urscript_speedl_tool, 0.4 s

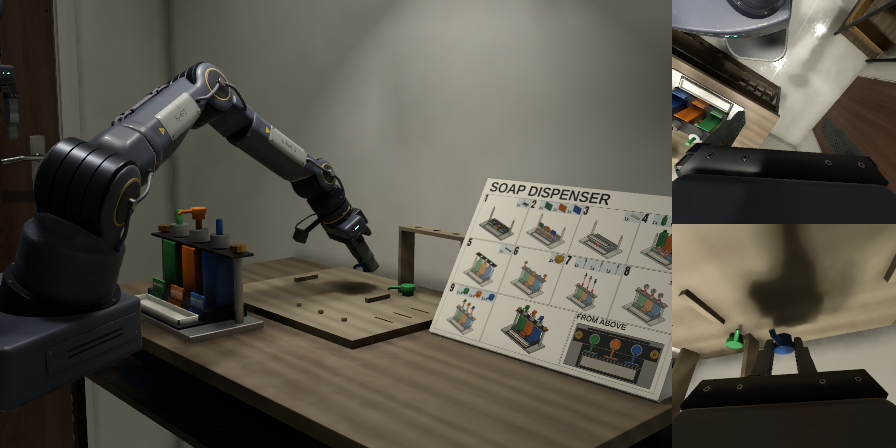R 69 343 1603, 51 82 28, -47 -1 88, 28. L -641 68 1445, 0 100 0, -93 0 37, 110. Base. Camera 1192, 0 16 99, 100 0 0

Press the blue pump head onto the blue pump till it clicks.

speedl(in_tool([0.104, -0.034, -0.232, 0.03, -0.01, 0.03]), a=5) # right
rq_move(211) # right
speedl(in_tool([0.000, 0.000, 0.000, 0.00, 0.00, 0.00]), a=5) # left
rq_move(0) # left
set_base([0.000, 0.000, 0.000])
